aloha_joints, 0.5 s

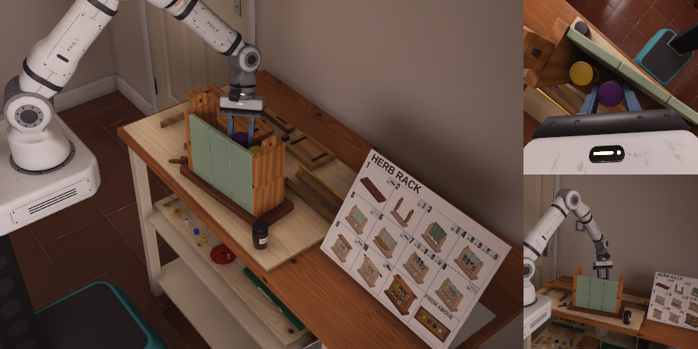R joints 23 36 103 -24 52 129, 500 -264 209, -25 -24 -94, -70 71 0, 41. Torso joints 598. Base. Camera -328 -1443 1310, 46 61 -65, 80 -61 0
[0.402, 0.623, 1.796, -0.415, 0.906, 2.246, 0.37, 0.598, 0.000, 0.000, 0.000]

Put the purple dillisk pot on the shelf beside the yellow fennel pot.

[0.402, 0.646, 1.798, -0.421, 0.885, 2.266, 0.28, 0.598, 0.000, 0.000, 0.000]
